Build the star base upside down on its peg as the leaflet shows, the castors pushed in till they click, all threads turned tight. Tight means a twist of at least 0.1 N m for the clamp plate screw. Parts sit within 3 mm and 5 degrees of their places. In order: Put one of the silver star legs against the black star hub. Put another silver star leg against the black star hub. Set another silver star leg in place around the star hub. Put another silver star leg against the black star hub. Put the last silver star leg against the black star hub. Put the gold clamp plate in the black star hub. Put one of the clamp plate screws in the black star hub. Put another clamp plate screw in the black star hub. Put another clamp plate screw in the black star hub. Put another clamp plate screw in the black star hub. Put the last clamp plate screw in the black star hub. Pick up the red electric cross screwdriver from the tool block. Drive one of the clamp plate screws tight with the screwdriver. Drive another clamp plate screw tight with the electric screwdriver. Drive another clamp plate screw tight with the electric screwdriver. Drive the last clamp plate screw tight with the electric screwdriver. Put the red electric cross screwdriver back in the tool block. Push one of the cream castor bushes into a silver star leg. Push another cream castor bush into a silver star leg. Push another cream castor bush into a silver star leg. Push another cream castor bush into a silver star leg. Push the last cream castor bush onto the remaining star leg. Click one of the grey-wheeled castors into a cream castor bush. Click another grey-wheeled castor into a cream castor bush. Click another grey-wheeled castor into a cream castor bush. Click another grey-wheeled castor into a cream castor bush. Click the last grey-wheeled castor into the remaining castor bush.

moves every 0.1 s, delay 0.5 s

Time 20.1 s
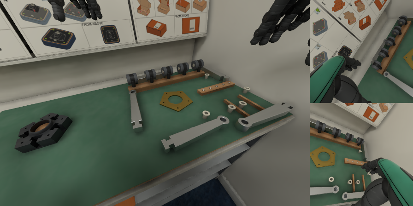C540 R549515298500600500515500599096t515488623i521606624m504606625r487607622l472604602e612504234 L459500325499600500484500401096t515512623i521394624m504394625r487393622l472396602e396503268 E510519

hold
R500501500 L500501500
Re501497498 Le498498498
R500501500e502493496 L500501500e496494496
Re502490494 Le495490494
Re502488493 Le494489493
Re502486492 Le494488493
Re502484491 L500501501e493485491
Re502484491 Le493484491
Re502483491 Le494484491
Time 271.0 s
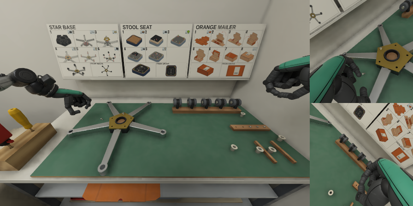C533 R588540319499600500479500598000t517539607i519550607m506544568r490541560l479540555e628536231 L414580351524596486465495407014t517475606i518435607m506456574r490460566l479461559e379537253 E500520

L502522515499501497500m500500501
L502520512499501498500m500500501
L501518507r500500501
L500515503
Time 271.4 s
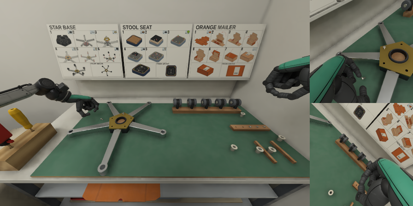C533 R588540319499600500479500598000t517539607i519550607m506544568r490541560l479540555e628536231 L416592361530593481460495408011t517472606i518436608m506456574r490460566l479461560e386542265 E500520

L499509501
hold
hold
hold
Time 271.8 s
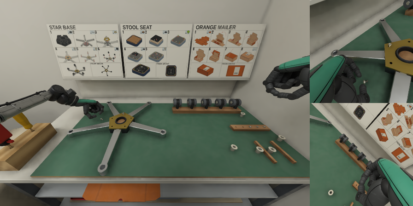C533 R588540319499600500479500598000t517539607i519550607m506544568r490541560l479540555e628536231 L417602368535591478457495410009t518470606i518435608m506457574r490460565l478461559e395548275 E500520

hold
L502502499500499499500e497498499
L505506499500498499500
L504507499
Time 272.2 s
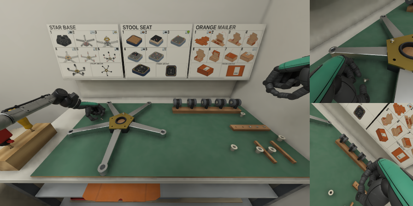C533 R588540319499600500479500598000t517539607i519550607m506544568r490541560l479540555e628536231 L417606369535591478457495410010t518470606i518435608m506456574r490460566l478461559e397550277 E500520

L503505499500499500500
L502505499
L501504499
L500502500
L500502500
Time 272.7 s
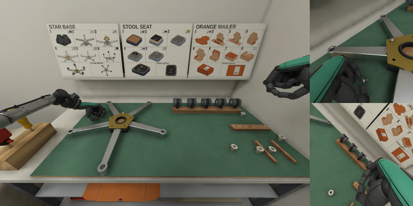C533 R588540318499600500479500598000t517539607i519550607m506544568r490541560l479540555e628536231 L418607369536591479458495409010t518470606i518435608m506456574r490460566l478461559e396549276 E500520

hold
Lt499501500
Rt500502498 Li499500501
L500500499
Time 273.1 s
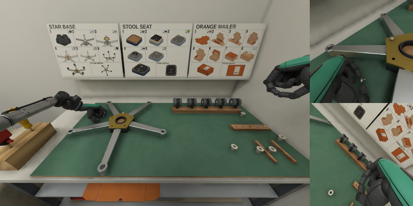C533 R588540318499600500479500598000t517539607i519550607m506544568r490541560l479540555e628536231 L419609369536591479459495409010t518470606i518435607m506456574r490460566l478461559e396550276 E500520

L501500499
Rt501502499 L501501499
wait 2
Lt500495500i500505500
hold
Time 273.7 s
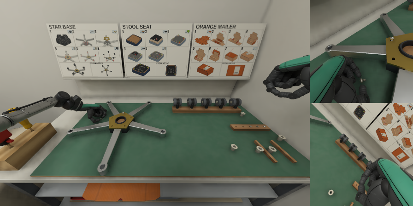C533 R588540319499600500479500598000t517539606i519550607m506544568r490541560l479540555e627536231 L419609369536591480459496409010t517471606i518436607m506457574r490460566l478461559e396550276 E500520

hold
L500502499i500505500
Lt500499500
Lt500499500i500505500
Lt500498500i500505500
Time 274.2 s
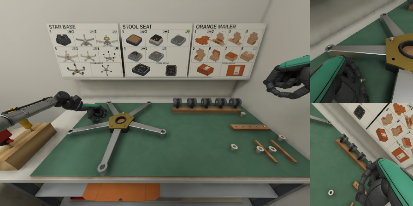C533 R588540318499600500479500598000t517538607i519550607m506544568r490541560l479540555e627536231 L419609369536591480459496409007t517469606i518437608m506457574r490460566l478461559e396550275 E500520

Lt500497500
Lt500500499i500501499r500500499
Lt501498498i501503498m500500497r500500497l501500498
hold
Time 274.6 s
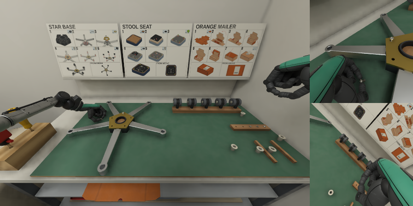C533 R588540318499600500479500598000t517538607i519550607m506544568r490541560l479540555e627536231 L419609369536591480459496409002t517466606i518441608m506457574r490460566l478461559e396550275 E500520

Rt500503499 Lt501496498i501504499m500500497r500500497l501500497
Lt500497499i500503499m500500497r500500497
Lm500500497r500500497l500500498
Rt501503498 Lm500500497r500500497l500500498
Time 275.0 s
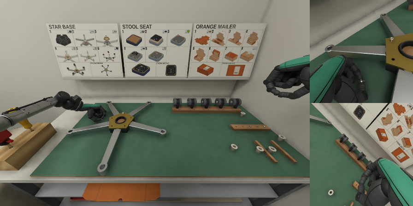C533 R588540319499600500479500598000t517538607i519550607m506544568r490541560l479540555e627536231 L419609369536591479459496409000t517465607i518443608m506457574r490460566l478461559e396550276 E500520

Lm500500497r500500497l500499498
L499500500m500500497l500499498
L499497500
L499494500m500499498r500499499l500499498
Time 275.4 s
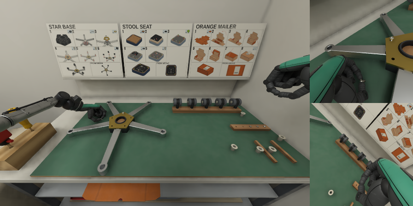C533 R588540318499600500479500598000t517539607i519550607m506544568r490541560l479540555e627536231 L419609369536591479459495409000t518465606i519444607m506456570r490460562l479461556e396550275 E500520

L500492500t500498499i500502499l500499499
L500491500t500499499m500500501r500498500l500500501
L500490500r499499501
L500492500m500500502
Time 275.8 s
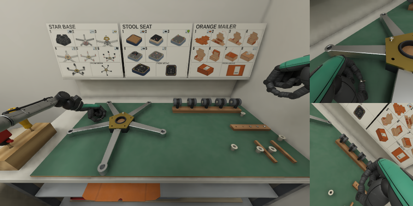C533 R588540318499600500479500598000t517539607i519551607m506544568r490541560l479540555e627536231 L419609368536591479459495409000t517465606i519444607m506456566r490460559l479460554e396550276 E500520

Lr500500501
Rt500502499
hold
hold
